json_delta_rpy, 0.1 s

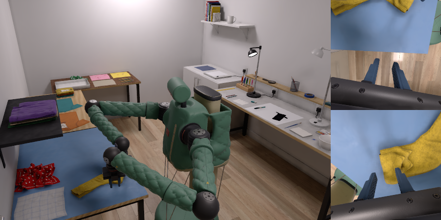R 529 90 50, 6 -3 -100, 90 -44 6, 43. L 619 295 140, -3 -17 -99, -98 17 1, 31. Base. Camera 838 1439 1065, -38 -84 -40, -91 41 0

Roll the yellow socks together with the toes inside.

{"right": {"position": {"x": 0.9, "y": 0.5, "z": -3.5}}}
